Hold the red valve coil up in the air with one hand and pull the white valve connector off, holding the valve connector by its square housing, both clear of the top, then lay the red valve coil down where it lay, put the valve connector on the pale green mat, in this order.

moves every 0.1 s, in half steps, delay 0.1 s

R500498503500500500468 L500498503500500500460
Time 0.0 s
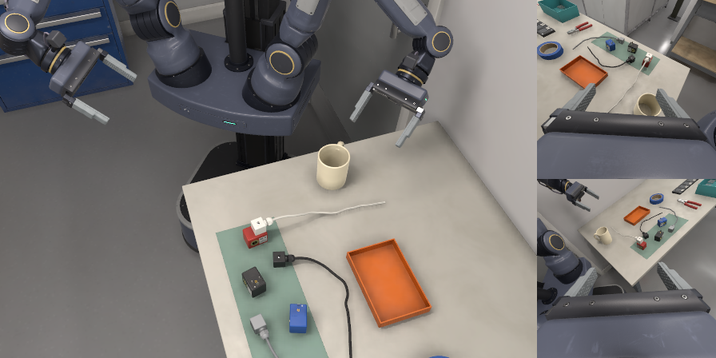C552 R419680451580556478464514408110e384627539 L555705447446557438424499565110e533622511

R510506499500502500500 L494496500500500500460
R524516493499506501500 L484492496501502499460
R544530484497512500500 L472490492503504497500
R561542476494518500500 L460486489503506497460
R571552471494522500500 L450482485504508499460
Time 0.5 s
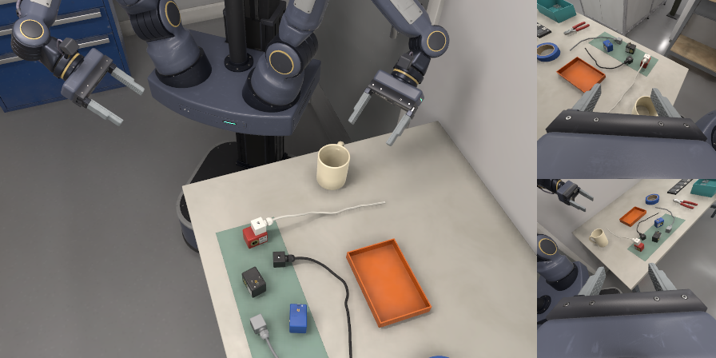C552 R425685448578556472458513410078e385627538 L550704446445559440426499567083e531621512

R575554470496522501500 L443480481506508497500
R573556468496522501500 L439478479506508497500
R576558468494524503500 L435478478506508497500
R575560470493524501500 L438480478506508497500
R572558470493522501500 L439482479506510497500
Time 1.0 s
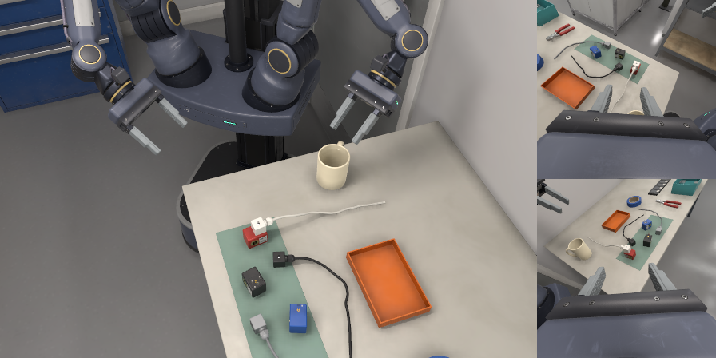C552 R445700438570556455441509420078e389628532 L534699440443563448431497572050e524620518

R565556471496522501500 L442484479504508496500
R554548477496518501500 L452488483504506496500
R545540480494516500500 L459490488504506499500
R542542486497514500500 L463490489503506500500
R530534493499510501500e408604431 L472494492501504499500
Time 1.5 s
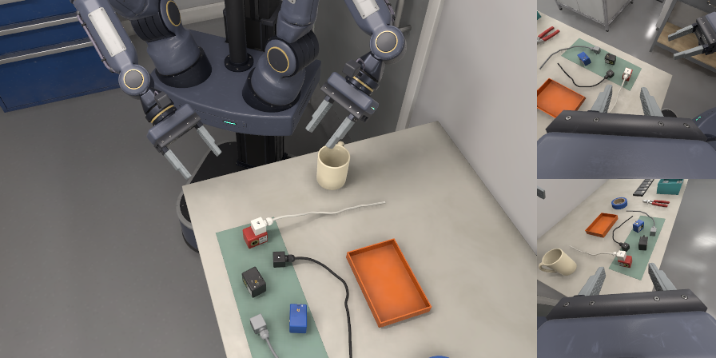C552 R461714431560554441428505431078e387635517 L521696435441567455436495576050e522619522

R518518493499508501500e425600445 L477496494501502499500
R515510490497508500500 L479496496501502499500
R518514490499506499500 L480496494501504499500
R521518490496506499500 L480496494
R523522491497508500500 L480498494501502499500
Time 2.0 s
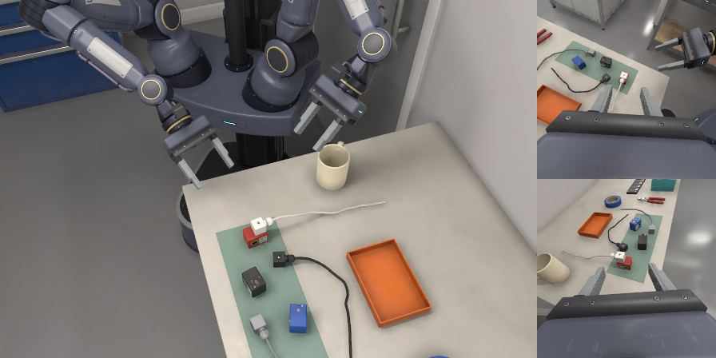C552 R466720428556554437423504436078e372657503 L515695432441568457438495578050e523619522

R534540486497514500500 L470502490501504499500
R551560477496518501500 L460504486504506499500
R556574474494522500500 L462510485504506499500
R551574477494522500500 L472512489503504497500
R538572484494520500500 L480514494501504499500
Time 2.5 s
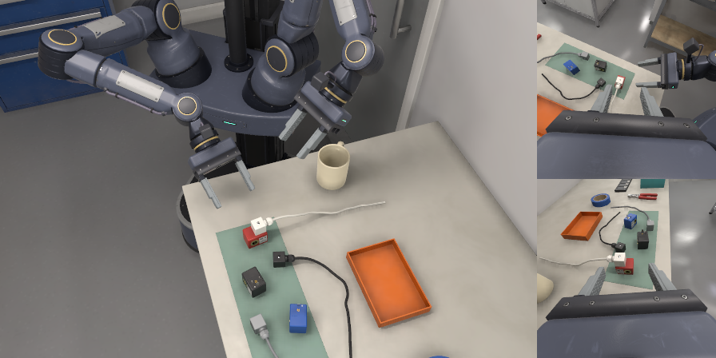C552 R478735422545552427415502448078e378678487 L507697429440570462441494581050e526620520

R525564489496516501500 L487512499
R513548493497512500500 L493506501
R504534496497508500500 L496500501500500500500
R500516500
hold
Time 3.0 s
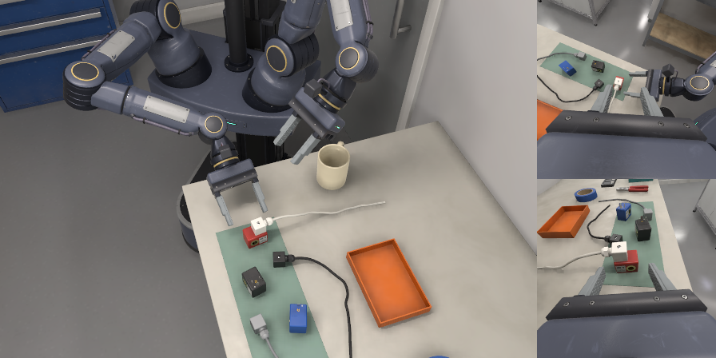C552 R483748419536550421409500458078e388694479 L504699428440571463442493581050e528620518

hold
hold
hold
L499498504
R499498504 L499496507
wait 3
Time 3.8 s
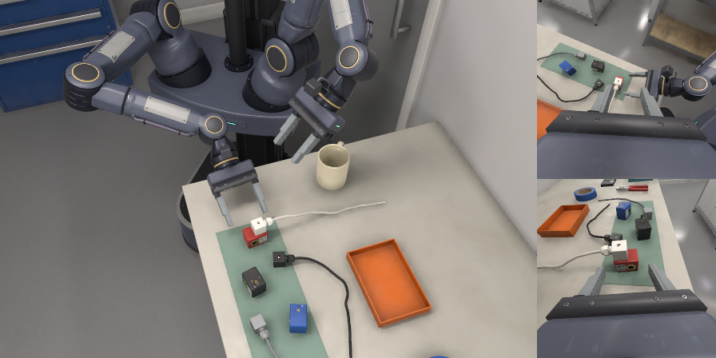C552 R483749420536550421409500458078e388695478 L504699428440571463442494581050e528620519

R506508489
R513518476 L499498501
R517524469
R515524467500500500488
R511518474
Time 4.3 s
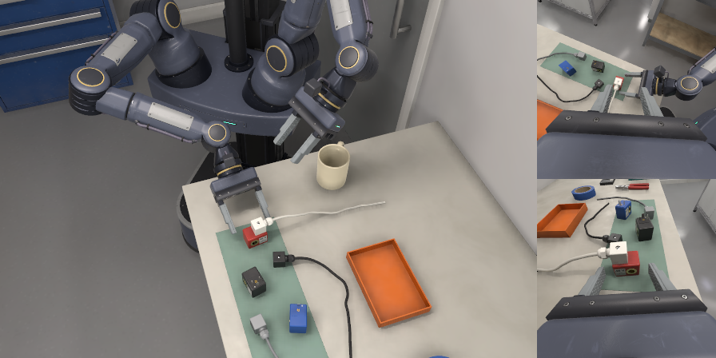C552 R485752415536550421409500458078e391697477 L504699428440571463442493581050e528620518

R508510483
R504504493
hold
hold
R499498501500502500460
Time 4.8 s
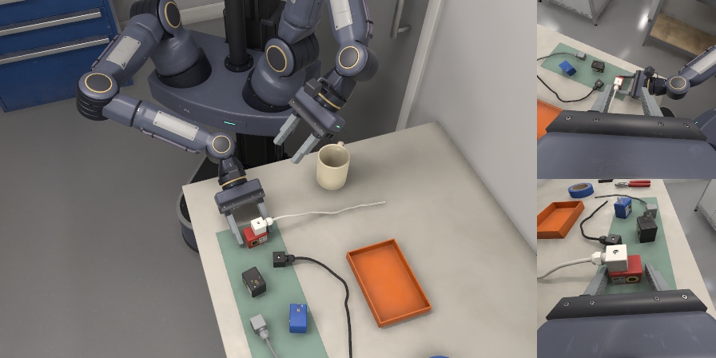C552 R487755410536550421409500458066e395700476 L504699428440571463442493581050e528620518

R499498501500502500460
R500498503500500500460
R500498503500500500490
R500498503500500500490
R500498503500500500490
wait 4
R500482503500498500500
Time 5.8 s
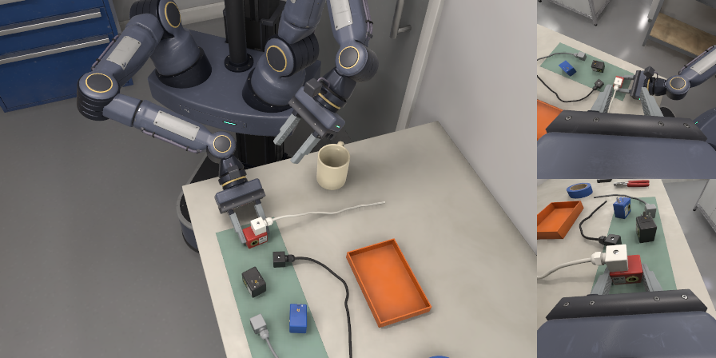C552 R487755410535550421409500459050e395700476 L504699428440571463442493581050e528620518

R499462504
R500438506499492504500
R500422511500486508500 L497500503
R500414517501482510500 L489510497
R502416521500482508500 L480520492
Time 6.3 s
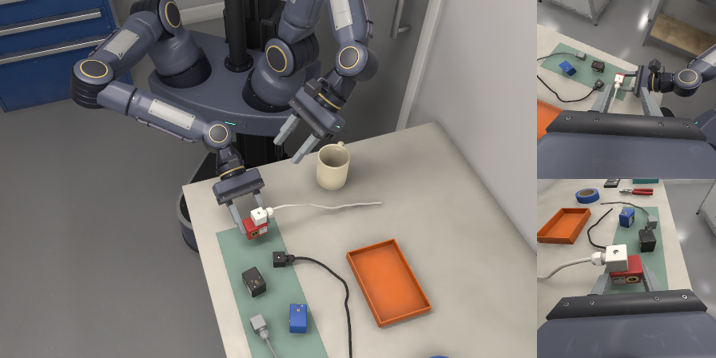C552 R487744411538552423411497454050e394689477 L504699428440571463442493581050e528620518

R503430523500484508500 L474528486
R500440523500488508500e493446521 L470532485
R500458520500490506500e493464516 L476528487
R500474514500494503500 L483518492
R500484508 L491508497500500500500
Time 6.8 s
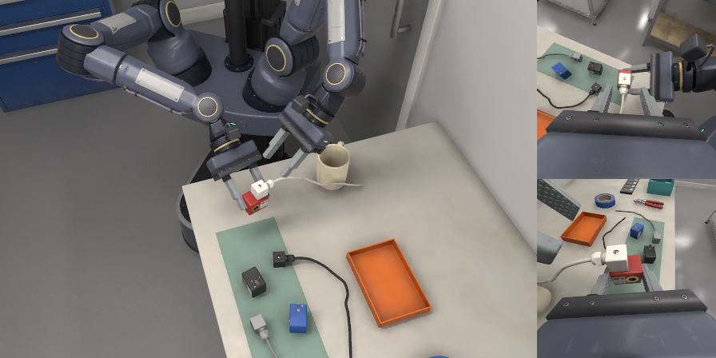C552 R488727416544555429419491443050e392671483 L498706424440571463442493581050e535622512

hold
hold
hold
L487510496
L477524489
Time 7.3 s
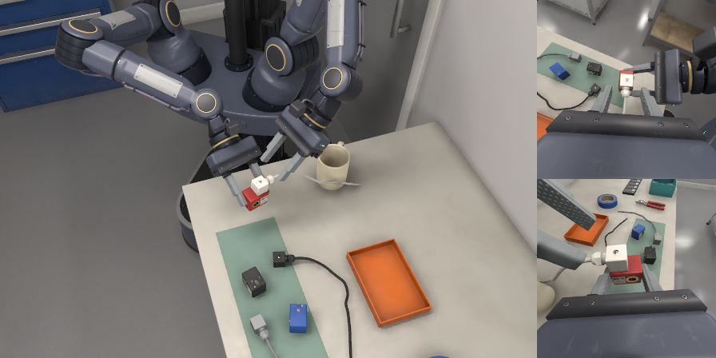C552 R488726417544556430419491442050e392669484 L497708423440571463442493581050e536623511

L470532485
L470532485499498499500
L474526489
L482516493
L490508499
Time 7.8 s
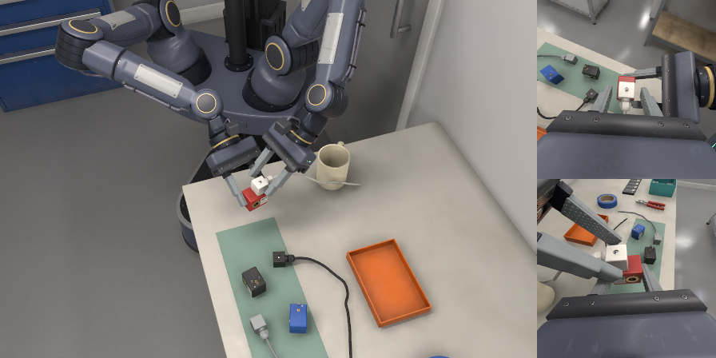C552 R488726417544556430419491442050e392669484 L490715419440571463442494581050e542626502

hold
hold
L500498503500500500460
L499498501500500500460
L499498501500500500460
hold
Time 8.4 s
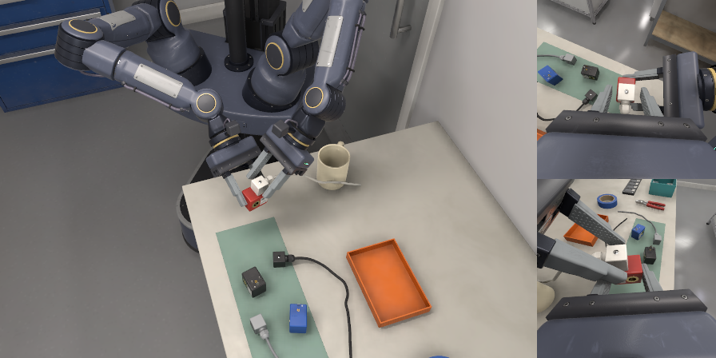C552 R488726417544556430419491442050e392669484 L489716419440571463442494581050e543627500

hold
L500498503500500500465
L499498504
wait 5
L500490503
L501480504
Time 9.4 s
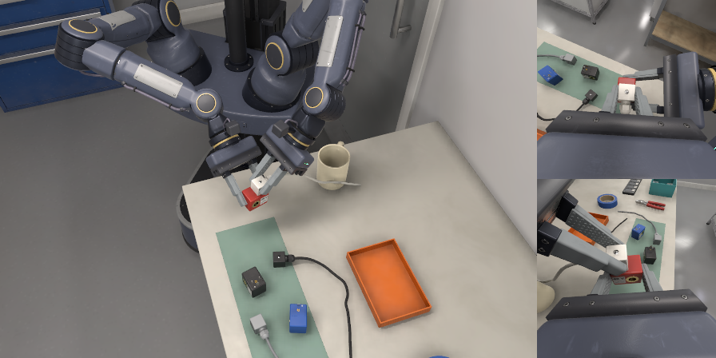C552 R488726417544556430419491442050e392669484 L489716419440571463442494581027e543627500

L503470503
L503462503
L503454503
L504446501
L506454503
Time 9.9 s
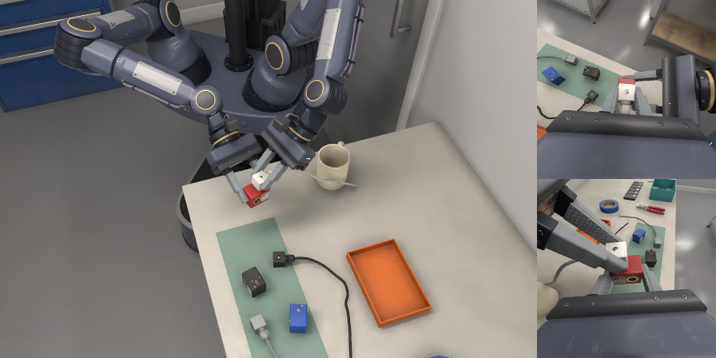C552 R488724417545555429419491442050e391669484 L490711419440571463442493581027e541625504

L503474503
L500486503
hold
L500498503
hold
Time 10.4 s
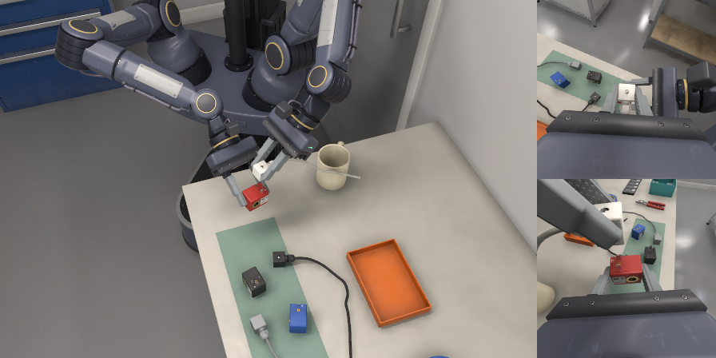C552 R488726417544556430419491442050e392669484 L491704419440571463442493581027e538624508

R499500501 L500502500
R499516496497504497500 L503510489500500497500
R499534487497508494500 L507522473500498497500
R497558480500514492500 L514536455500498497500e544532445
R494574477500520489500 L519548440500496494500
R496580482499520487500 L524554431500496494500
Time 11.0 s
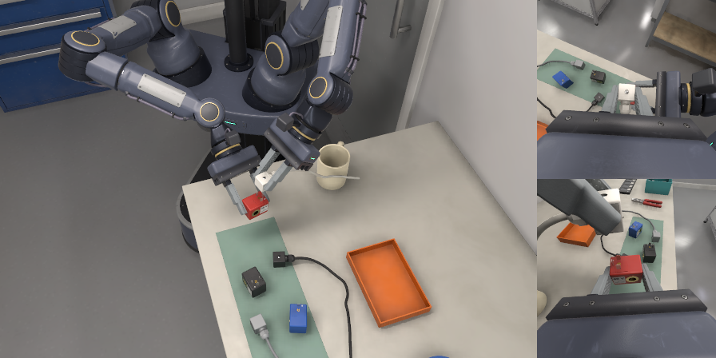C552 R488733414542554427416493447050e392677481 L492709413442572463441494581027e543627501

R496572487497518489500 L521556431500496494500
R497564494499512493500 L524560428499496493500
R499550499 L524558428499496493500
R497534500 L521554431500496494500
R499522501 L521552433500496494500
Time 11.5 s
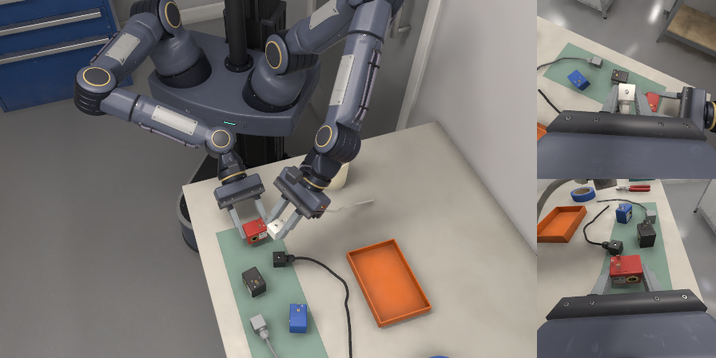C552 R487752410536550421409500458050e394697476 L499725393447575461438497579027e551640480

R500510503 L518546442499496493500
L515538453500496494500
L511526466
R500500503500500500522 L507516479500498497500
L503506491
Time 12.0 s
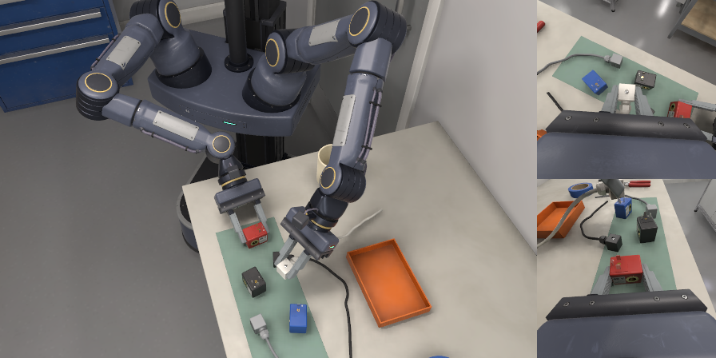C552 R487755410536550421409500458050e395699476 L503737378451578460436499577027e550651466

L500500497499500499500
hold
hold
hold
hold
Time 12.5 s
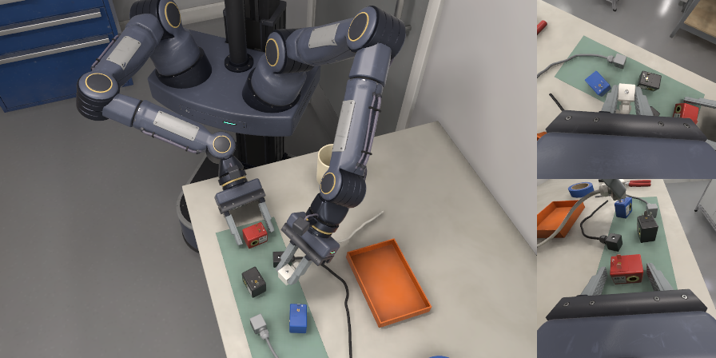C552 R487756410536550421409500458072e395700476 L503738376452578459436500577027e550652465

hold
R492486514500502500500 L500514503
R485472527 L500532503499500501500
R482452535 L499552504
R483434537 L499558504
R486422531 L500554503e514538480
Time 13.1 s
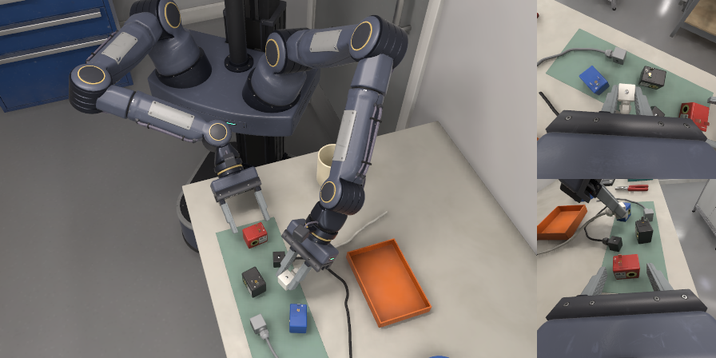C552 R484748416536550421409500459072e392695477 L503746376451577459436500577027e551656463

R490416524 L500544503e513536482
R493424516 L499532501
R496436510 L499520501
R499452504 L500510503
R500468503 L500502503500500500516
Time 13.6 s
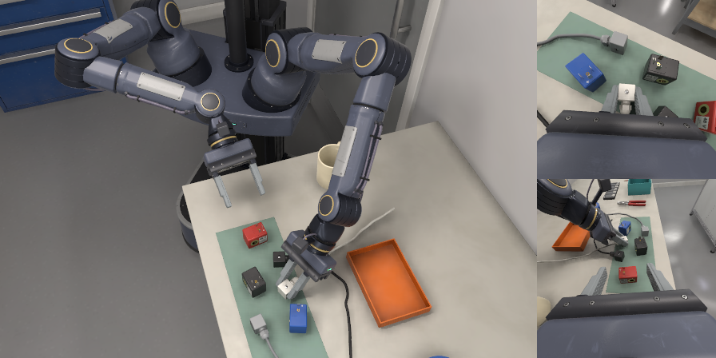C552 R482729420535550421409500459072e388680482 L503756376452577459436500577027e554663459

R499484501
R499494501
hold
hold
hold
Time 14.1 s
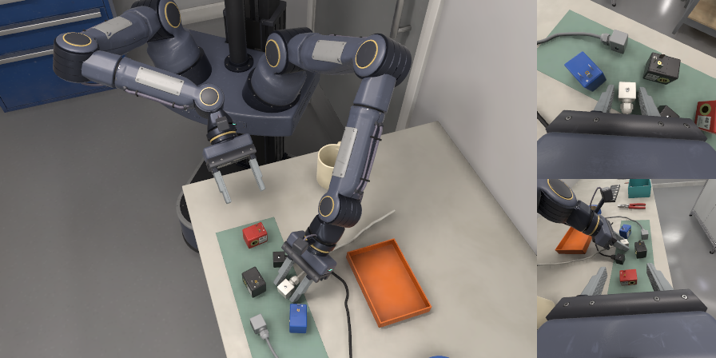C552 R482727420535550421409500459072e388677483 L503756376452577459436500577043e554663459

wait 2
L510480510
L521458521
L534434531
L540420537
L536420535
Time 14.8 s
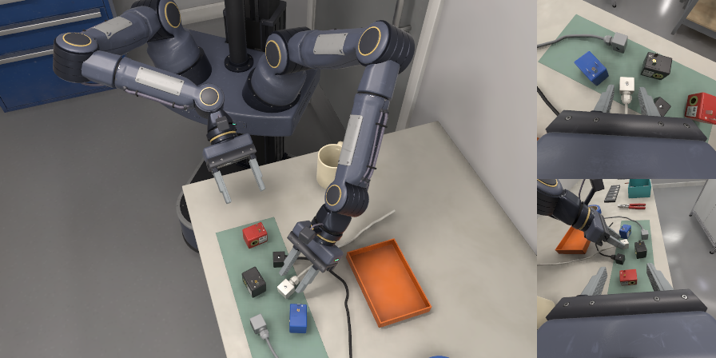C552 R482727420535550421409500459072e388677483 L508749380452577459435500576043e555657465

L530428530
L519446521
L513464513
L506482508
L501492504
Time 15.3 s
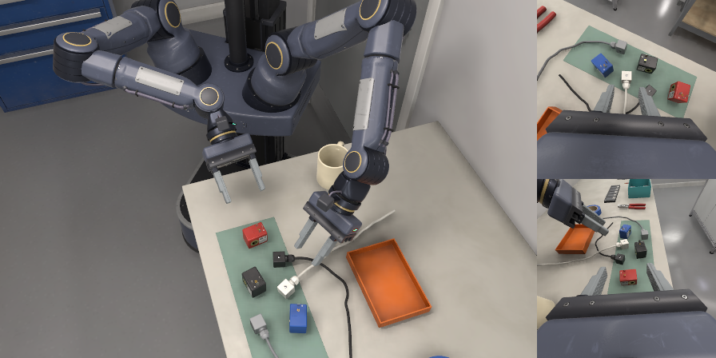C552 R482727420535550421409500459072e388677483 L515733386452578459436500577043e556646476

hold
hold
hold
hold
hold
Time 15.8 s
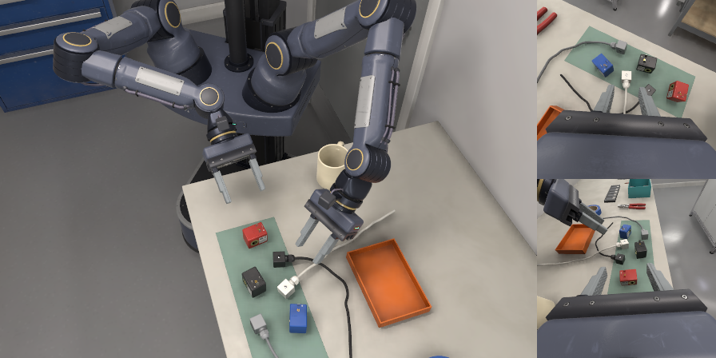C552 R482727420535550421409500459072e388677483 L515732386452578459436500577043e556646476

hold
hold
hold
hold
hold
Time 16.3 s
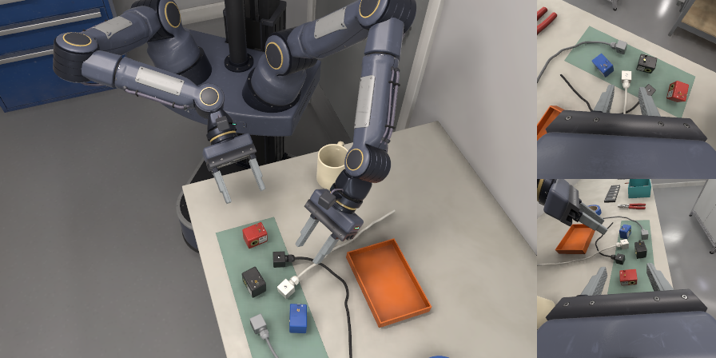C552 R482727420535550421409500459072e388677483 L515732386452578459436500577043e556646476

done
